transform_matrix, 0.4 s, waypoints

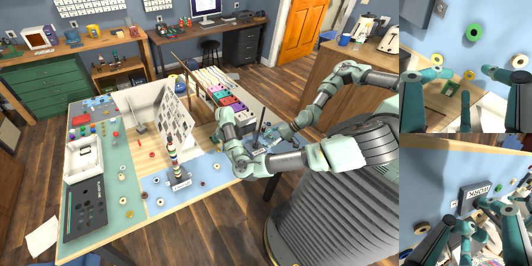R 429 132 53, 30 58 -76, 34 68 65, 50, tips 0 29 102, 31 18 147, -31 18 147. L 530 367 58, 7 -6 -100, -88 46 -9, 55, tips 0 41 143, 28 -16 134, -28 -16 134. Base. Camera -75 753 857, 66 -27 -70, -42 -90 -5
right matrix: -0.891 0.341 0.299 0.429 0.454 0.678 0.579 0.132 -0.005 0.651 -0.759 0.053; gripper: 0.050; thumb: 0.000 0.029 0.102; index: 0.031 0.018 0.147; middle: -0.031 0.018 0.147
left matrix: -0.463 -0.883 0.071 0.530 -0.886 0.460 -0.059 0.367 0.019 -0.090 -0.996 0.058; gripper: 0.055; thumb: 0.000 0.041 0.143; index: 0.028 -0.016 0.134; middle: -0.028 -0.016 0.134
base: 0.000 0.000 0.000

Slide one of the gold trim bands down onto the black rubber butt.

right matrix: -0.906 0.319 0.278 0.430 0.423 0.689 0.589 0.133 -0.004 0.651 -0.759 0.047; index: 0.031 0.017 0.147; middle: -0.030 0.018 0.147
left matrix: -0.423 -0.906 -0.002 0.551 -0.906 0.423 0.002 0.388 -0.002 0.002 -1.000 0.046; gripper: 0.039; thumb: 0.000 0.033 0.138; index: 0.022 -0.013 0.131; middle: -0.023 -0.013 0.131
